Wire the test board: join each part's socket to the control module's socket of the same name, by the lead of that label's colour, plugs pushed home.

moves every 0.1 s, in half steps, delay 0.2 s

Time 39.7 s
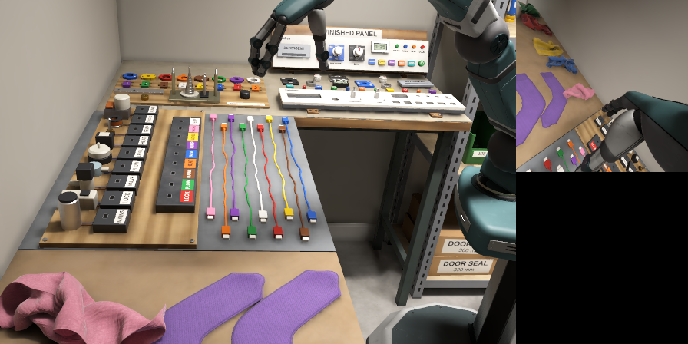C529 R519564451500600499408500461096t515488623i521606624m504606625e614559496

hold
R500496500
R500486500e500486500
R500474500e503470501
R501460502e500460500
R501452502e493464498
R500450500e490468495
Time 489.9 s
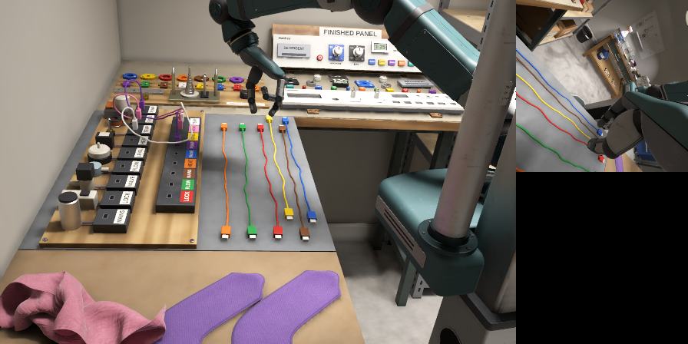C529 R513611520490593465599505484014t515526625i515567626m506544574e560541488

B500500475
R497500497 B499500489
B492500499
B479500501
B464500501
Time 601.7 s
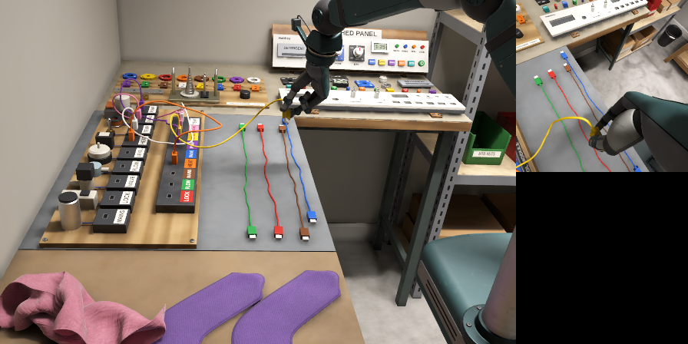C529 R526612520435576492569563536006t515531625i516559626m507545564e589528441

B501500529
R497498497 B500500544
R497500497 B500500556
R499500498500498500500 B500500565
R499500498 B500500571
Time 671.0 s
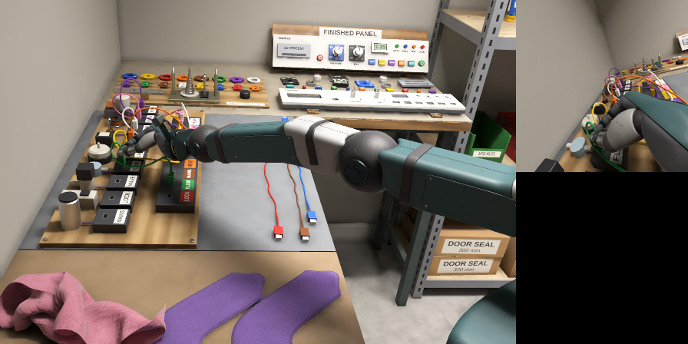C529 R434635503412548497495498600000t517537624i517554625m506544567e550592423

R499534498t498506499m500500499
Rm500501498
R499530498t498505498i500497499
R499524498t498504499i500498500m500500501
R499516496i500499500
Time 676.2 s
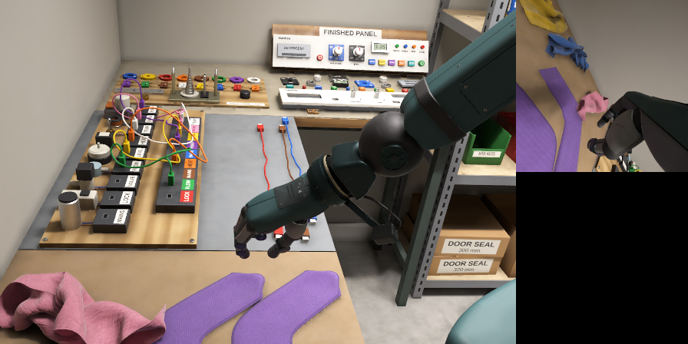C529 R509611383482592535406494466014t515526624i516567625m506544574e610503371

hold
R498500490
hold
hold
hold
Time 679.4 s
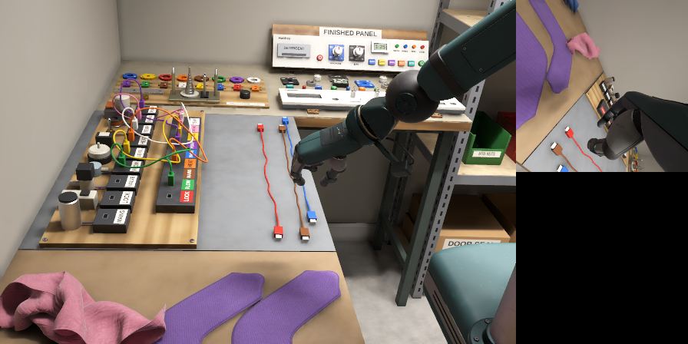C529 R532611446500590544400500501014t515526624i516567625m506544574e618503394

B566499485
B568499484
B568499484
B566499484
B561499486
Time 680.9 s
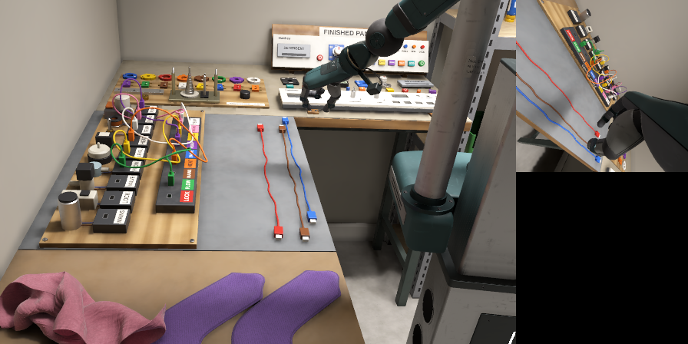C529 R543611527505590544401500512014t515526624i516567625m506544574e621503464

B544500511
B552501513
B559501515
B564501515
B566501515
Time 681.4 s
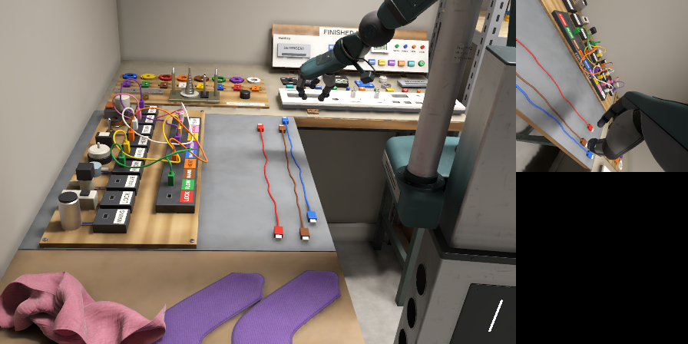C529 R541611549503590544400500508014t515526624i516567625m506544574e622503490

B567501516
B567501516
B564501515
B560501514
B553501512
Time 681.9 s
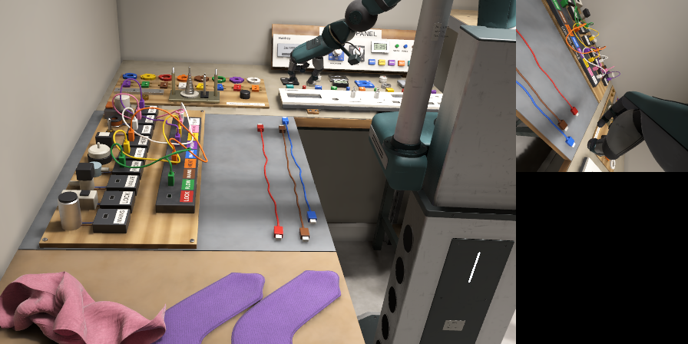C529 R537611577501590544400500502014t515526624i516567625m506544574e622503519

B546501510
B537500508
B527500505
B516500504
hold
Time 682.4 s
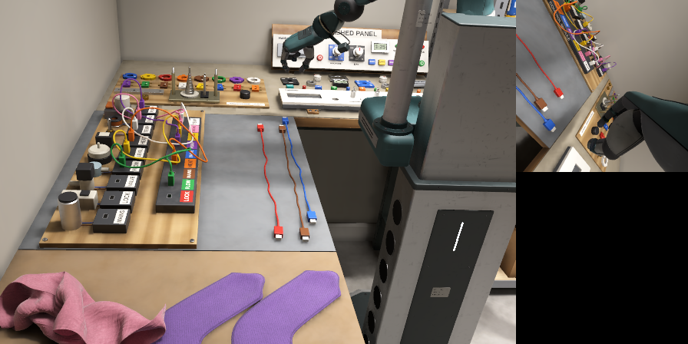C529 R533611600499590544400500498014t515526624i516567625m506544574e620503548

hold
hold
hold
hold
hold
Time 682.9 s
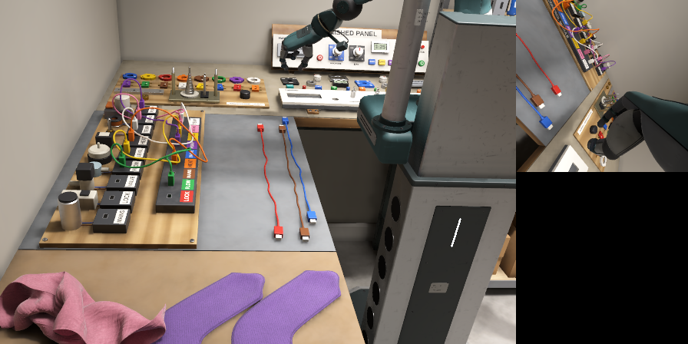C529 R533611600499590544400500498014t515526624i516567625m506544574e620503550

R496550489500498500500
R491600480500494500500
R486622480500494500500
R488610479498494501500
R496568482
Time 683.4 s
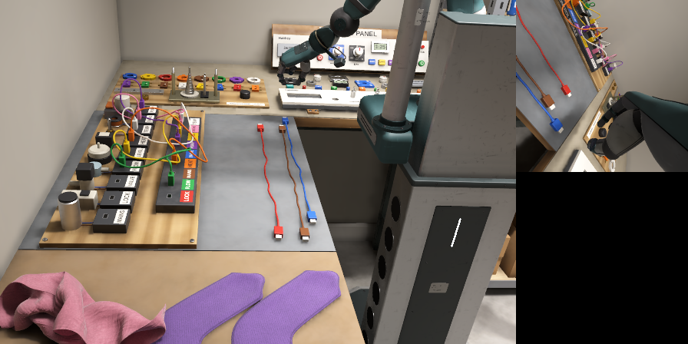C529 R531628598497590544400500495014t515526624i516567625m506544574e605506557

R499524492
hold
hold
R499510496
R499522492
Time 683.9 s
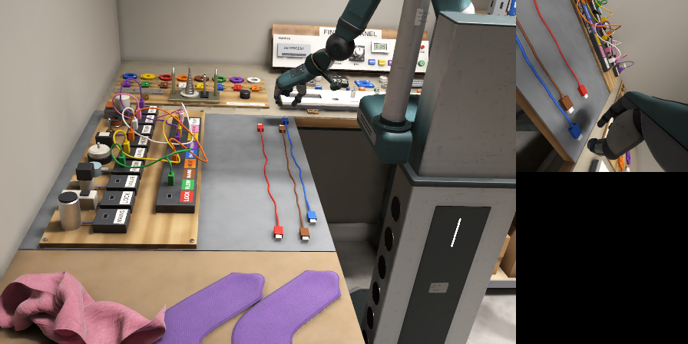C529 R531637595497590543400499493014t515526624i516567625m506544574e597509561

R500534489499498498500
R501538491
R500534494
R499526496498500501500
R499518498
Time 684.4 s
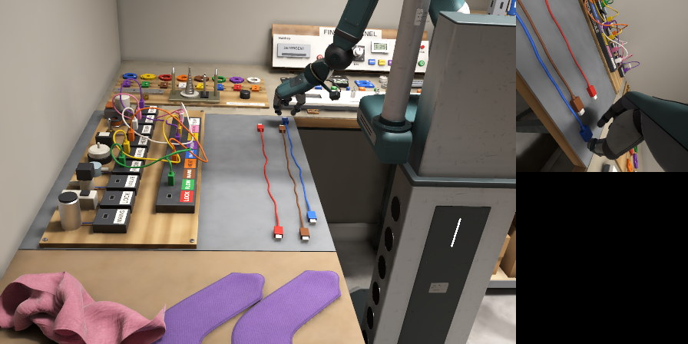C529 R531644593497590543400500492014t515526624i516567625m506544574e591512563

R500516500500500500500
R500512500
R502510499
hold
hold
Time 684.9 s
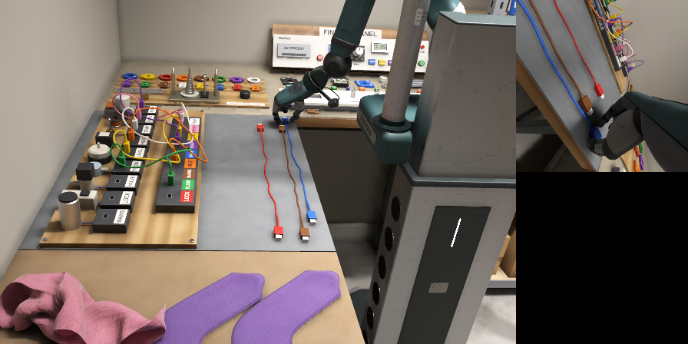C529 R530649593497591542400500492014t515526624i516567625m506544574e585516565

R500500500
Ri499501500
hold
hold
hold
R501500502
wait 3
Rt500504500i500495500
hold
Rt500504500i501495500
Rt500504500i501495500
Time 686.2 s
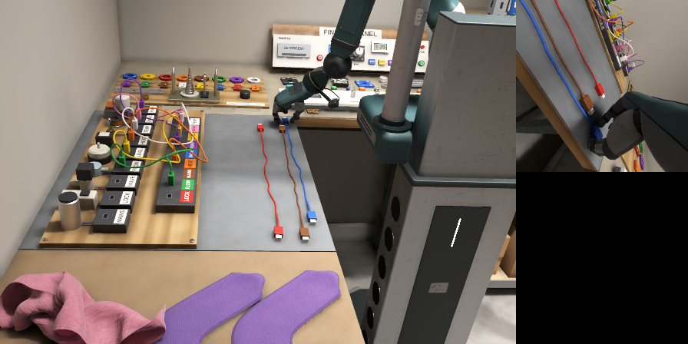C529 R531649593497591542400500492013t515527624i515566625m506544574e585516566

Ri501495500
Rt500504500i501494500
Rt500502499i500496498
Rt501508498i501491497m500500498
Rt501513496i502487495m500500497
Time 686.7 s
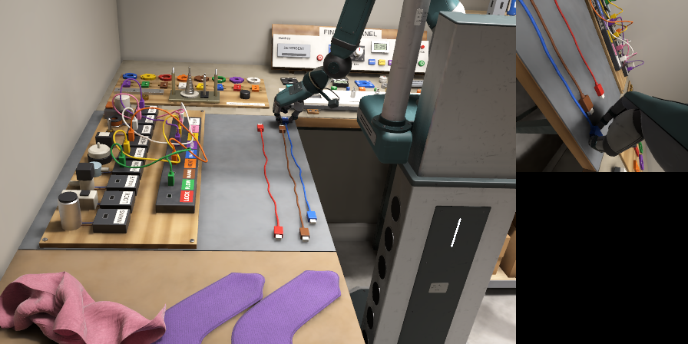C529 R531649593497591542400500492006t515531625i516561626m506544574e585516566

Rt501510497i502491497m500500497
Rt501506498i501495498m500500497
Rm500500497
Rm500500497
Rm500500497
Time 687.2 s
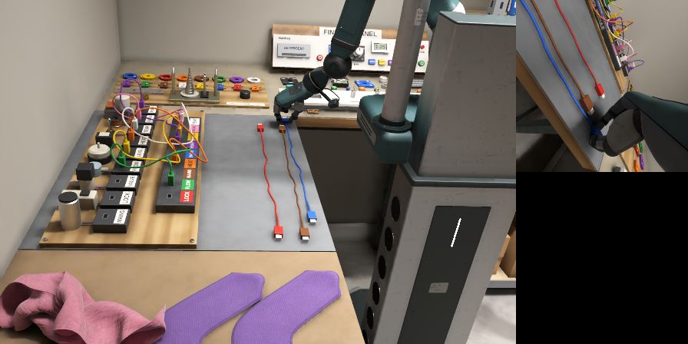C529 R531649593497591542400500492006t515531624i516560625m507544570e585516566

hold
R500498500m500500497
R500492500
R500480500
R500464500
R493454494494506507500
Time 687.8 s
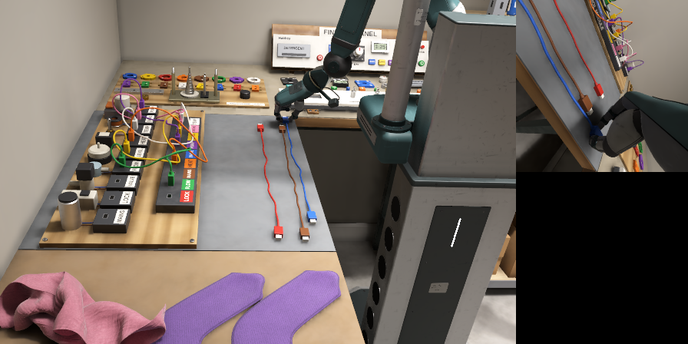C529 R531647593497591542400500492006t515531624i516560625m507544565e587515565

R477450485484516514500
R465456479476524522500
R458468473471528526500
R455476472467528527500t501507498i501493498m500501499
R455480470465528528500t501508498i501492498m500501498
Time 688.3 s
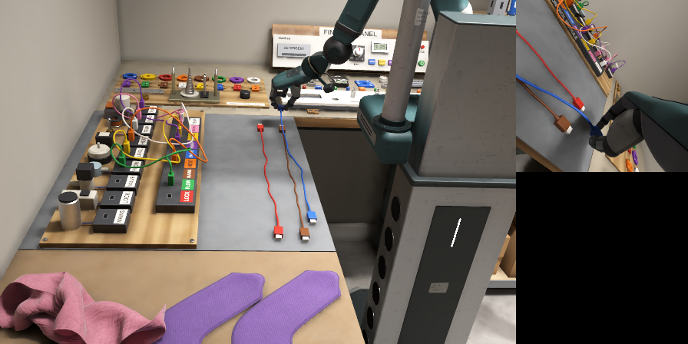C529 R525637590491595531401488506006t515532624i516560625m507544565e594510560

R455480470464528528500t501510497i501490497
R455480470462528529500t501511497i502489497
R457480469462526529500t501513496i502488496m500500499
R457480471462524529500i502487496
R457482471461522527500
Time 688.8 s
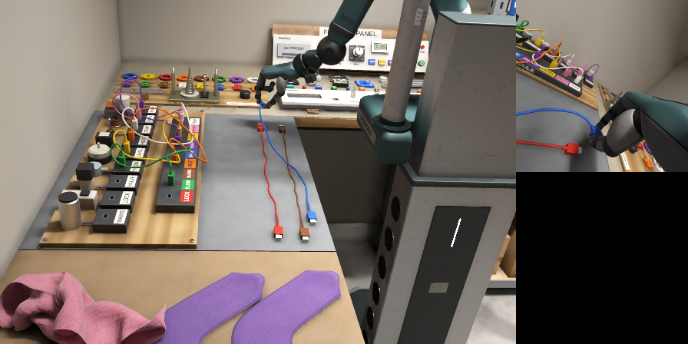C529 R512631581470595504412471539006t515532624i516560625m507545563e592511558

R457482471458522526500
R457482471458520526500
R457484469457520527500
R457484471456518525500
R457484471456516525500
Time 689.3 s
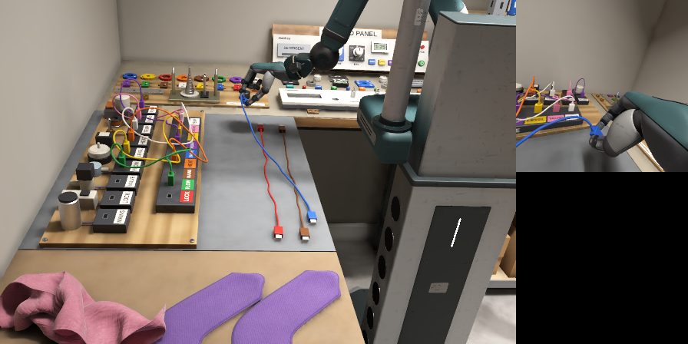C529 R498625571444579476432473569005t515532624i516560625m507545563e586514557

R457484471456516525500
R457486469453514524500
R460486472456512520500t502511497i502490496
R468488478466508517500t501510498i501491497
R480492486476506511500t501505499i500495499
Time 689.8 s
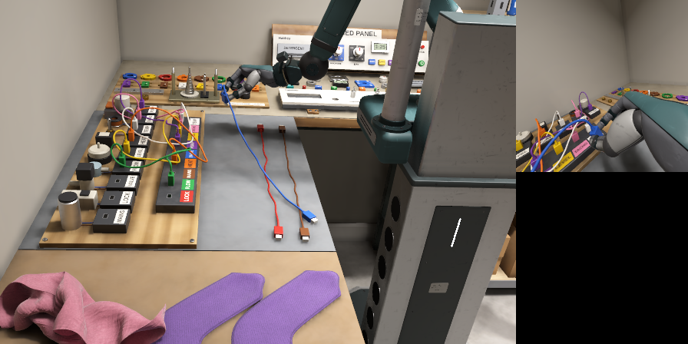C529 R487621564427554459446490584005t515532624i516560625m507545563e580517556

R491496493489502506500
Rm500500501
Ri501494498
R501500502500500500500
hold
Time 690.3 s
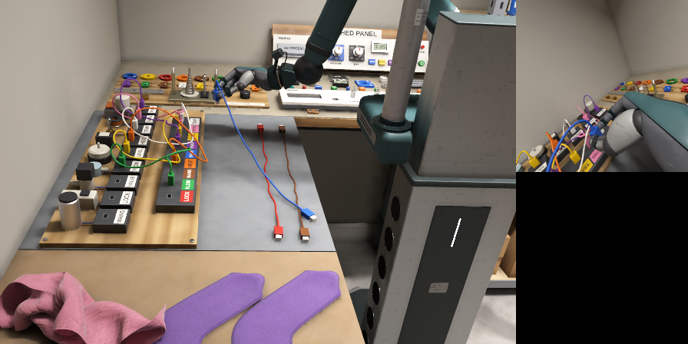C529 R483619561422543454449499586006t515532624i515560626m507545563e576519555

hold
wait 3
B495500500
B484500500
B472500500
B460500499
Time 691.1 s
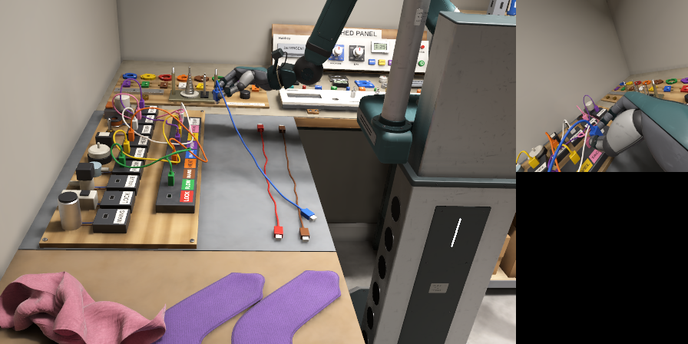C529 R483619561422543454449499586006t515531624i516560625m507545564e576519554

R501500497 B451500499
B444500498
B438500498
B435500499
B435500499
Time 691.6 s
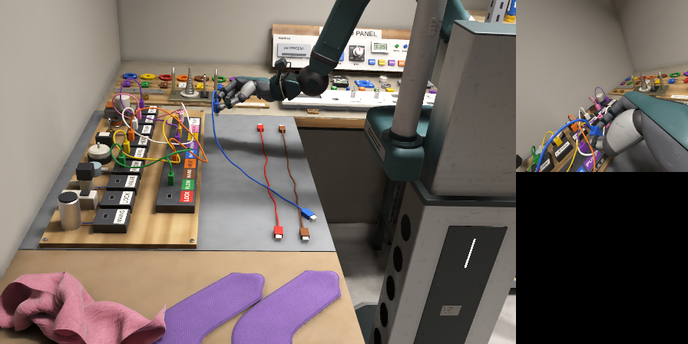C529 R485619538422543454449499586006t515531624i516560625m507545564e577520532

B436500499
B439500499
B446500499
B455500499
B465500499
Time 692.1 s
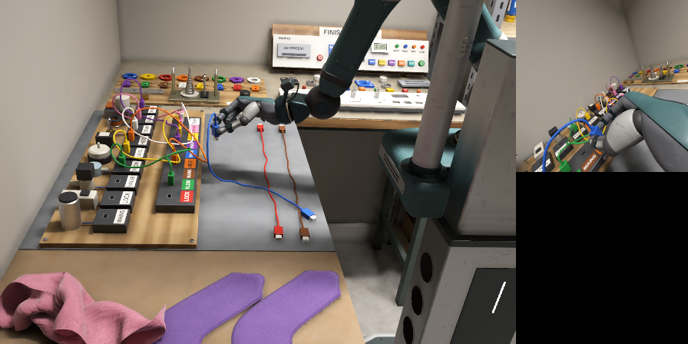C529 R487619504422543455449499586006t515531624i516560625m507545564e579520498

B477500500
B488500500
hold
hold
hold
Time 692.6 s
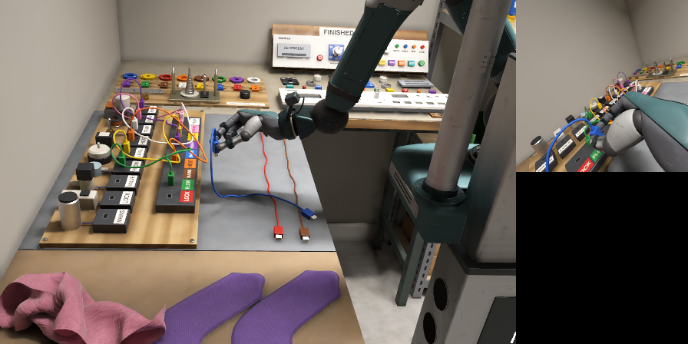C529 R488619488422543455450499586006t515531624i516560625m507545564e580520481

hold
hold
hold
R499500522500504500500
R498500548500510500500
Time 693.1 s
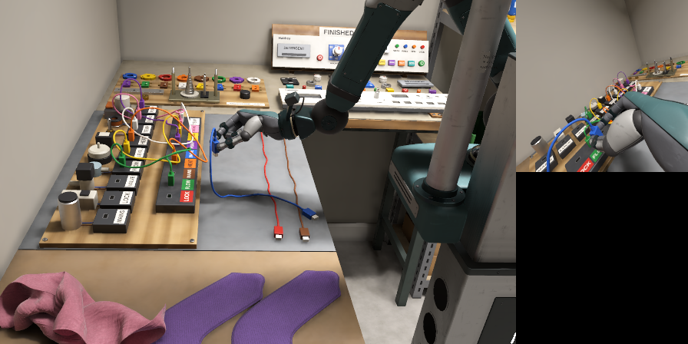C529 R488619488422543455450499586006t515531624i516560625m507545564e580520482

R497500573499514503500
R495500596499518503500
R494500605499520503500
R497500608499520503500t502506498
R497500608499520503500t501508498i501493498
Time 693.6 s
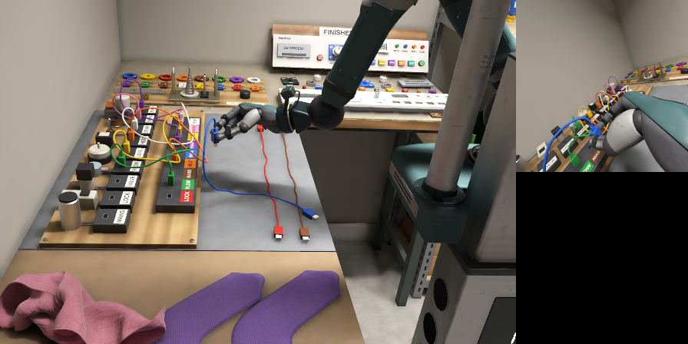C529 R486619502417542463458499591006t515531624i516560625m507545564e580521487

R495498608499520503500t501509497i501491497
R495500608499520503500t501511497i502490497m500500499
R498500610499518503500t501512496i502488496
R498500610499518503500t501513496i502487495
R496498606501516502500
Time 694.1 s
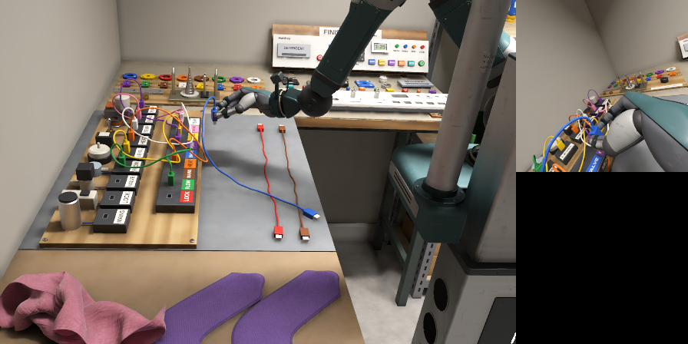C529 R484619531411539477475499597006t516532624i516560625m507545563e579525497

R499500590501514502500
R500500570501510502500
R503500542500506500500t502511497i502490497
Rt501506499i501494499
Rt501505499i501495499
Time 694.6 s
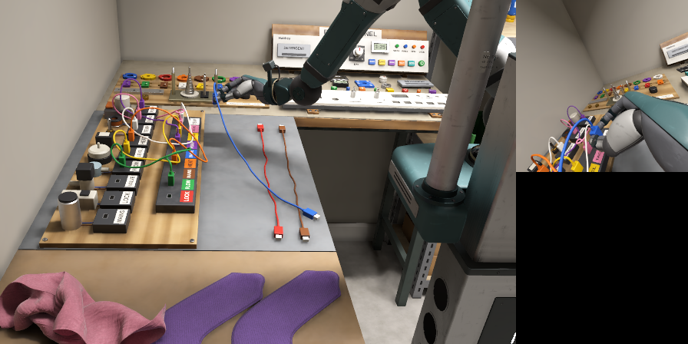C529 R483619557408537490489499599005t515532624i516560625m507545563e578530507

Rm500500501
hold
hold
B497500500
B489500500
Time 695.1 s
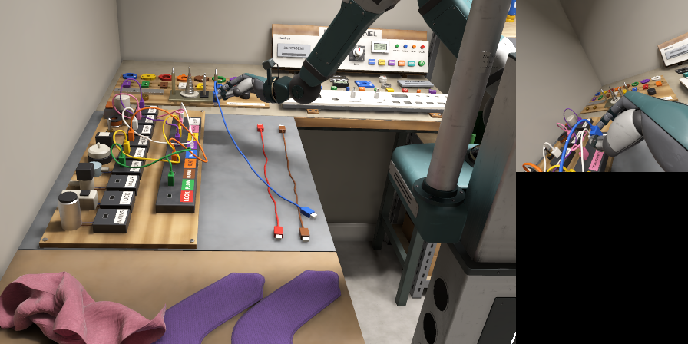C529 R483619558408538490489499599006t515532624i516561626m507545563e578530507

B477500500
B465500501
B455500501
B447500502
B440500502
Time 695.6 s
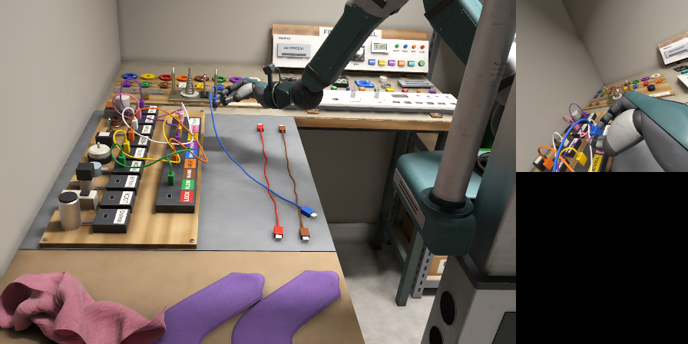C529 R484619546408538490489499599006t515532624i516561626m507545564e578530498

B436500502
B434500502
B436500502
B439500502
B444500502
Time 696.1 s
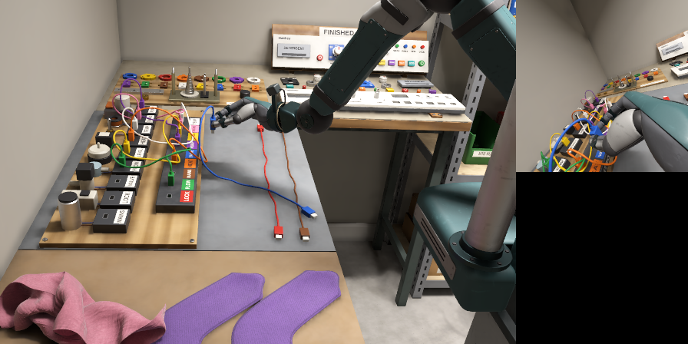C529 R485619509408538490488499599006t515532624i516561626m507545564e580530459

B452500502
B462500501
B473500501
B485500501
hold
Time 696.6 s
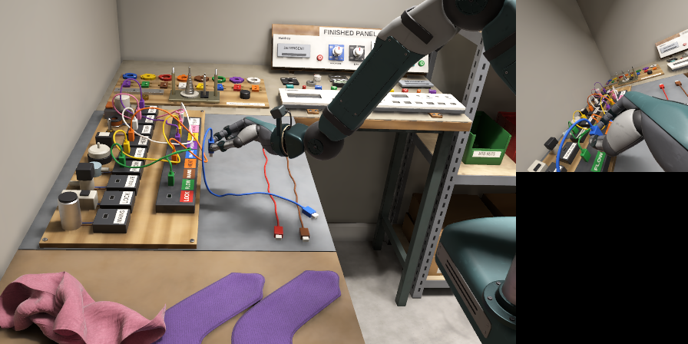C529 R486619484408538489488499599006t515532624i516561626m507545564e581530435

hold
hold
hold
hold
hold
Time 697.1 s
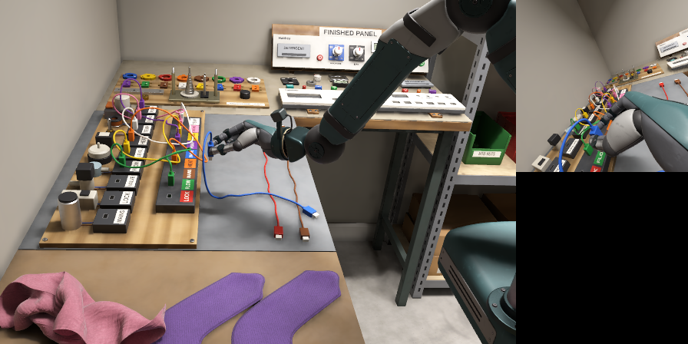C529 R486619483408538489488499599006t515532624i516561626m507545564e581530434

hold
R496502518500502500500
R491506540500504500500
R485510563500508500500
R480510580500510500500
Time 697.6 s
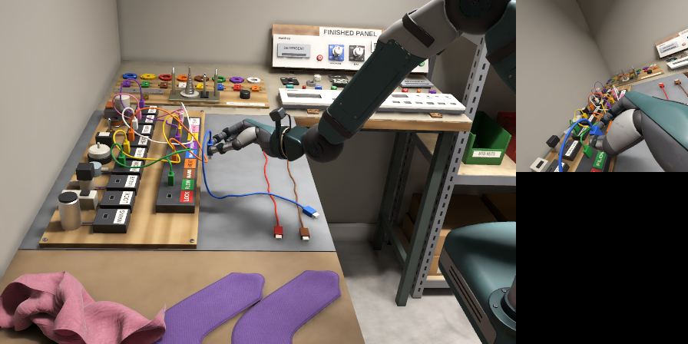C529 R485620487408538490489499599006t515532624i516561626m507545564e581532435

R479512589500510500500i500494498
R481512592500510500500t502508498i501492497
R481512592501510502500t501509497i501491497
R482512590501510502500t502511497i502490497m500500499
R486510578502508499500t501512496i502489496
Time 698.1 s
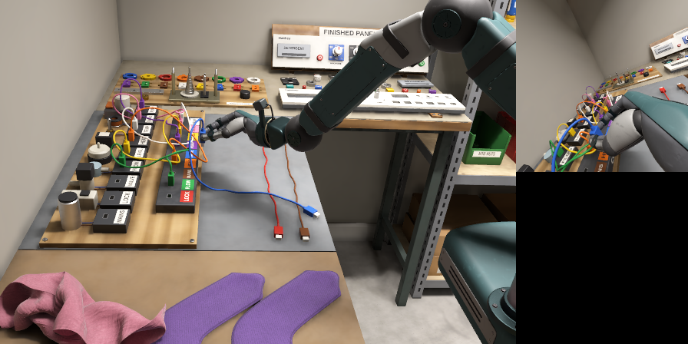C529 R479623510407537498498499600006t516532624i516560625m507545564e577543445

R491508563502506499500t501513496i502487496
R496504536
R500500513t501510497i501489497
Rt501506498i501493498
Rt501505499i501495498
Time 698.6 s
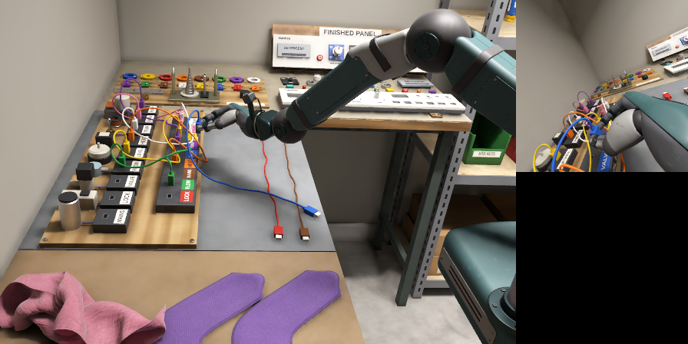C529 R476625522407538502502499600005t516532624i516560625m507545563e576550450

Rm500500501
hold
hold
hold
R483508500
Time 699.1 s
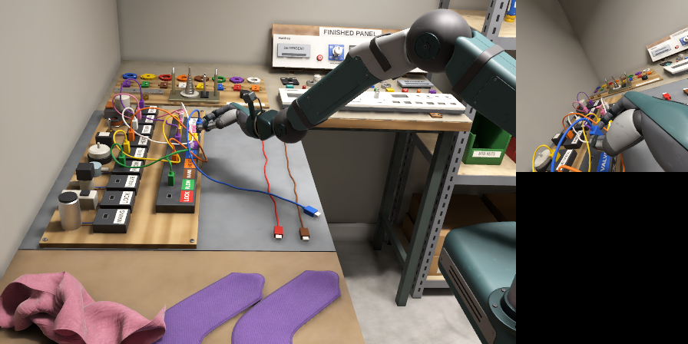C529 R476625522407537502502499600006t516532624i516561625m507545563e576550450

R468518499500496500500
R456528497501496502500
R456534497501496502500
R471534498t500506498i501494498m500500501
R487528499t500508498i501492498
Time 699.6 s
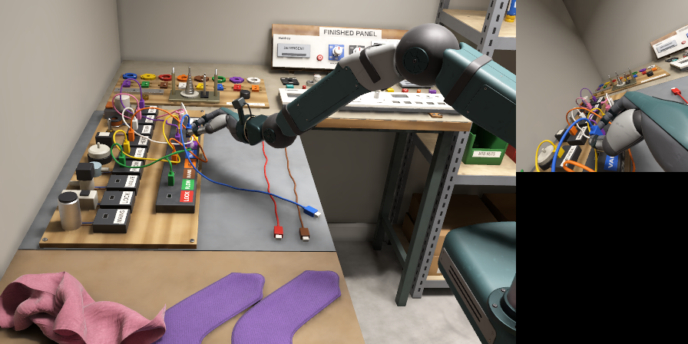C529 R469629522407537500499498600006t516532624i516561625m507545563e573556450

R496522500t500505499i500495499
R498518501500500500500
R498514501i501494499
R500510500t501506498
R500506500
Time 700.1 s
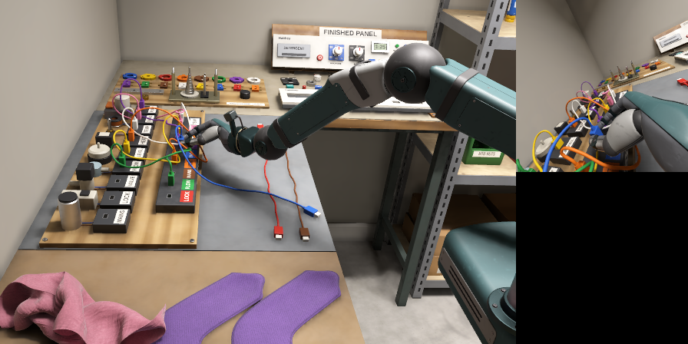C529 R465636522407537499498498600006t515532624i515561625m507545564e570564451

hold
hold
hold
R497498499
R493498498
R489498498500498500500
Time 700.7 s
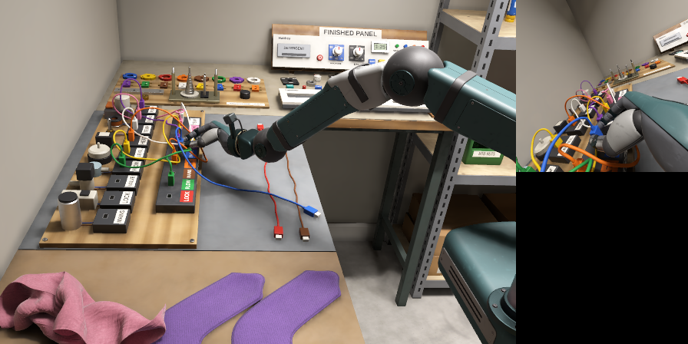C529 R465637522407537499498498600006t516532624i516561626m507545564e569566451

R487500499
R487500499
R488500496500498500500
R486498497
R487500499
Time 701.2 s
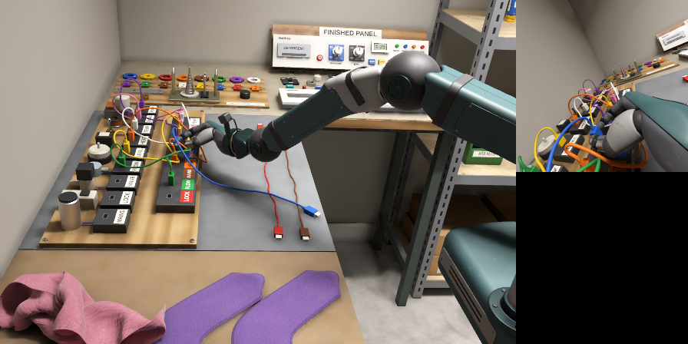C529 R462637521407537498497499600006t516532624i516561626m507545564e569567451

R489500498
R489500498500498500500t500505499i501492498
R490500497
R493500498
R496500500
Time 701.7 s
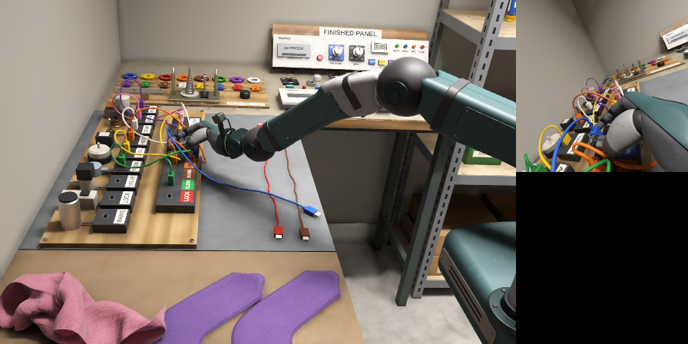C529 R458637520407537497496498600006t515532624i516560626m507545564e567570450

hold
R504498500
R510498503
R512498504500502500500
R514500503
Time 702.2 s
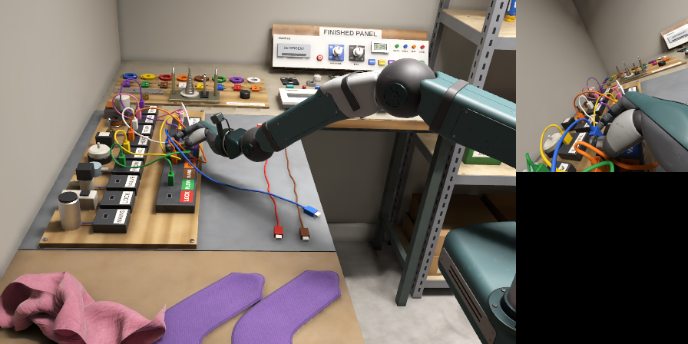C529 R458637521407537497496498600006t515531624i516560626m507545564e567570450

R516500503500502500500
R516500503
R511498502
R507498502
R504500500
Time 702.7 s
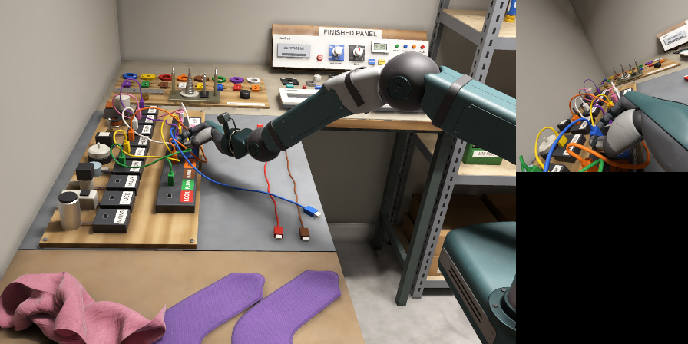C529 R462637521407537498497498600006t515531624i516560626m507545564e568567451

R502500499500500500500
hold
hold
R497500497
R492500496
R489500493500498500500
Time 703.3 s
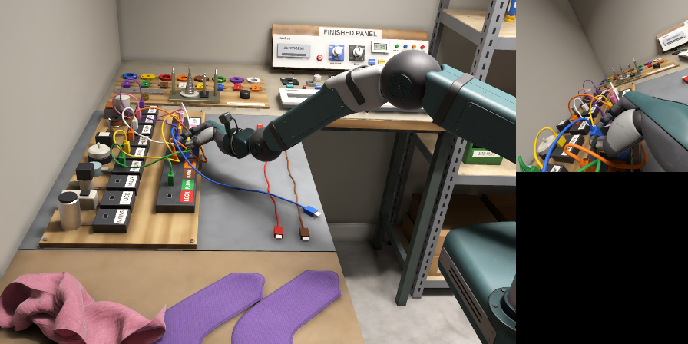C529 R463637521407537498497498600006t515531624i516560626m507545564e569567451

R487500494
R487500494
R488498496500498500500
R486498497
R486500497
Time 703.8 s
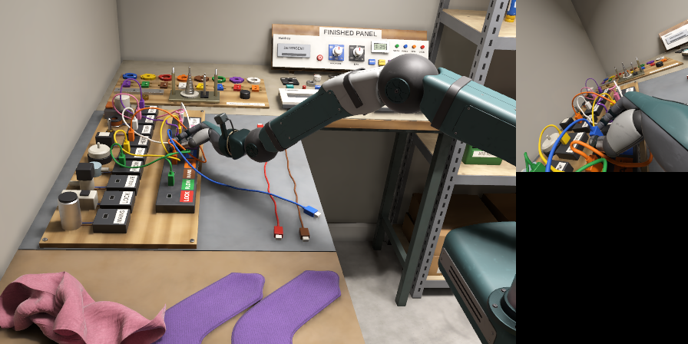C529 R459637520407537497496498600006t515531624i516560626m507545564e567569450

R489502498
R489500498500500500500
R491498499
R494500500500500500500
hold
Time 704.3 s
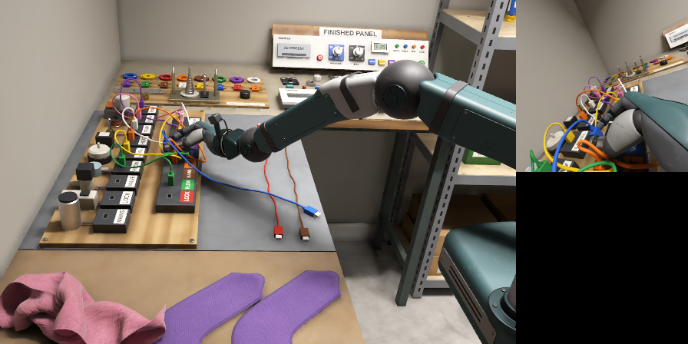C529 R456637519407537496495498600006t515531624i516560626m507545564e566572450

hold
R503498501
R507498502
R514498503500502500500
R519500506
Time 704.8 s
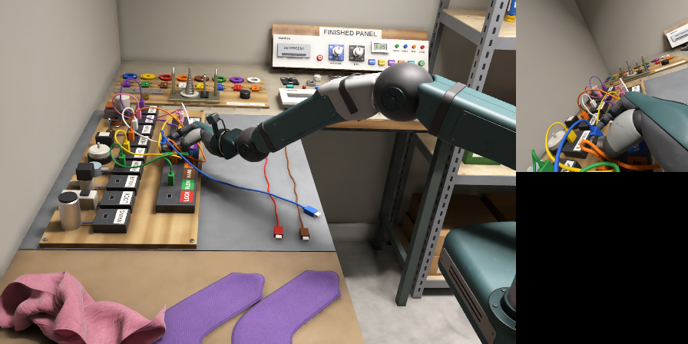C529 R455637519407537495494498600006t514531624i516560626m507545564e566572450

R520498508500502500500
R520500508500502500500
R517498506500502500500
R515500505500502500500
R512498504
